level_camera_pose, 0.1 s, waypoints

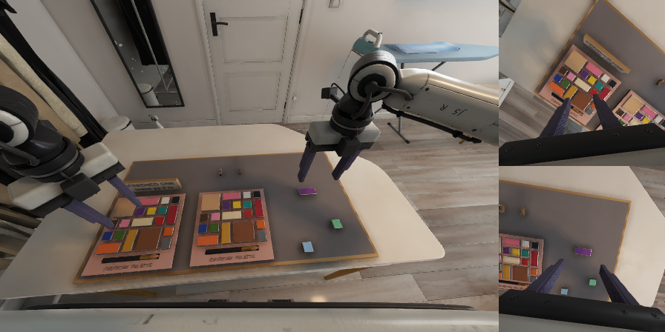R 193 369 277, 0 100 0, 100 0 8, 88. L -300 370 170, 0 100 0, 65 0 76, 55. Base. Head 0 50. Camera 1304, 0 77 64, 100 0 0
R548592319500600500600500508088 L425592293500600500565500576055 B500500500 E500500

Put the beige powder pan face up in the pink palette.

done
